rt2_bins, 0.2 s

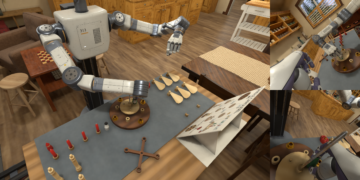R 540 32 104, -10 -5 -99, -71 71 3, 19, tips 15 31 125, 23 65 126, 6 64 125, -10 42 57, -22 41 52. L 517 295 290, 19 -36 -91, -43 81 -41, 18, tips 17 -24 107, 17 -70 108, 7 -44 74, -10 -40 66, -21 -39 59. Base. Camera 1019 -356 746, -57 46 -68, 61 79 2

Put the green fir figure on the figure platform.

0 128 128 126 128 128 128 245 128 128 128 128 128 128 128 128 128 128 128 128 128 128 128 128 128 128 128 128 128 207 128 128 128 128 128 128 128 128 128 128 128 128 128 128 128 128 128 128
